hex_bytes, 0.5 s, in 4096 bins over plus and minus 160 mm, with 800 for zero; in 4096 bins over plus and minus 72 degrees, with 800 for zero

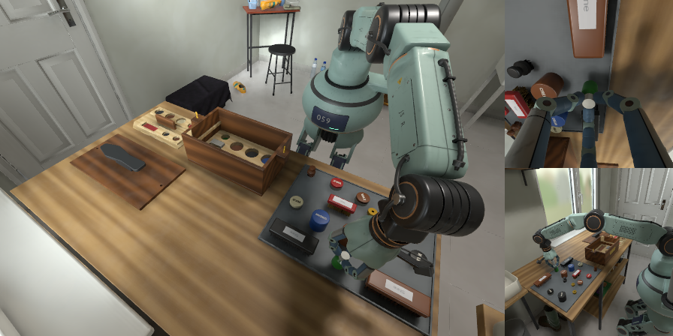R 209 492 204, -11 98 14, -89 -3 -46, 15, tips 0 -16 146, 14 8 146, -13 7 146. Base. Camera 561, 1 72 69, 100 -1 0

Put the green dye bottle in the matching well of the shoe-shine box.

5A88533958137FE834FFF800800800800800800800800800800800800
